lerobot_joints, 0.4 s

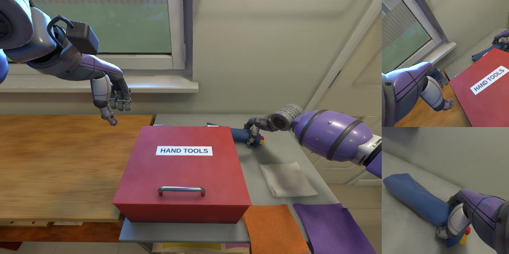R joints 85 50 -75 79 61 -46 41, 619 -257 870, -4 19 -98, 100 -5 -5, 47, tips 16 17 124, 21 80 125, 4 79 125, -13 76 122. L joints 109 54 -54 131 75 -103 64, 425 162 1153, -4 0 -100, -100 8 4, 40, tips 15 -20 124, 21 -75 125, 4 -75 125, -13 -75 122. Torso joints 453. Base. Head 0 42. Camera 161 0 1345, 74 0 -67, 0 -100 0
{"right_j1.pos": 85.3, "right_j2.pos": 49.7, "right_j3.pos": -74.6, "right_j4.pos": 78.9, "right_j5.pos": 60.5, "right_j6.pos": -46.3, "right_j7.pos": 41.2, "right_grip.pos": 49, "right_thumb_x.pos": 15.6, "right_thumb_y.pos": 16.9, "right_thumb_z.pos": 124.4, "right_index_x.pos": 21.1, "right_index_y.pos": 79.9, "right_index_z.pos": 125.1, "right_middle_x.pos": 4.0, "right_middle_y.pos": 78.6, "right_middle_z.pos": 125.4, "right_ring_x.pos": -12.6, "right_ring_y.pos": 76.0, "right_ring_z.pos": 121.9, "left_j1.pos": 108.7, "left_j2.pos": 54.3, "left_j3.pos": -54.2, "left_j4.pos": 131.1, "left_j5.pos": 75.4, "left_j6.pos": -103.0, "left_j7.pos": 63.8, "left_grip.pos": 42, "left_thumb_x.pos": 14.6, "left_thumb_y.pos": -19.7, "left_thumb_z.pos": 124.1, "left_index_x.pos": 21.4, "left_index_y.pos": -74.6, "left_index_z.pos": 125.1, "left_middle_x.pos": 3.9, "left_middle_y.pos": -74.6, "left_middle_z.pos": 125.1, "left_ring_x.pos": -12.7, "left_ring_y.pos": -74.7, "left_ring_z.pos": 121.9, "t1.pos": 452.7, "forward.pos": 0.0, "left.pos": 0.0, "turn_left.pos": 0.0, "pan.pos": -0.1, "tilt.pos": 41.9}

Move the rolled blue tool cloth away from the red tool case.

{"right_j1.pos": 83.9, "right_j2.pos": 54.2, "right_j3.pos": -73.9, "right_j4.pos": 80.7, "right_j5.pos": 65.2, "right_j6.pos": -43.9, "right_j7.pos": 34.3, "right_grip.pos": 34, "right_thumb_x.pos": 15.4, "right_thumb_y.pos": 26.7, "right_thumb_z.pos": 123.4, "right_index_x.pos": 20.8, "right_index_y.pos": 75.2, "right_index_z.pos": 125.3, "right_middle_x.pos": 4.1, "right_middle_y.pos": 75.6, "right_middle_z.pos": 124.9, "right_ring_x.pos": -12.4, "right_ring_y.pos": 75.0, "right_ring_z.pos": 122.0, "left_j1.pos": 108.7, "left_j2.pos": 54.3, "left_j3.pos": -54.2, "left_j4.pos": 131.1, "left_j5.pos": 75.4, "left_j6.pos": -103.0, "left_j7.pos": 63.8, "left_grip.pos": 42, "left_thumb_x.pos": 14.8, "left_thumb_y.pos": -20.3, "left_thumb_z.pos": 124.1, "left_index_x.pos": 21.4, "left_index_y.pos": -74.1, "left_index_z.pos": 125.0, "left_middle_x.pos": 3.9, "left_middle_y.pos": -74.1, "left_middle_z.pos": 125.1, "left_ring_x.pos": -12.7, "left_ring_y.pos": -74.8, "left_ring_z.pos": 121.8, "t1.pos": 452.8, "forward.pos": 0.0, "left.pos": -0.1, "turn_left.pos": 0.0, "pan.pos": -0.1, "tilt.pos": 41.9}
